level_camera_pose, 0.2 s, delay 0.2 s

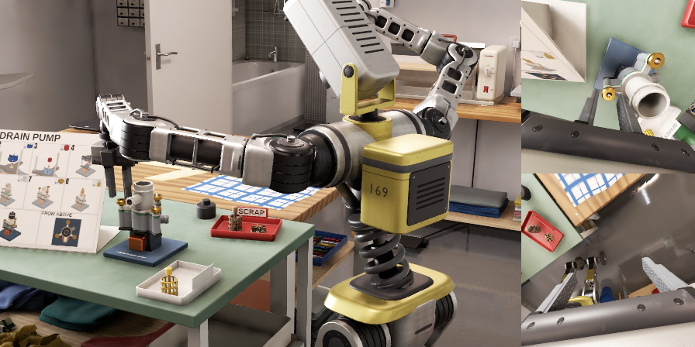R 256 345 2044, 0 100 0, 74 0 68, 110. L -335 550 1760, 5 100 0, 94 -5 -33, 31. Base. Camera 704, 0 27 96, 100 0 0
R564586761500600500574500568110 L416638690505600500594495467031 B500500500

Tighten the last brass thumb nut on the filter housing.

L417637690504600500583497556031
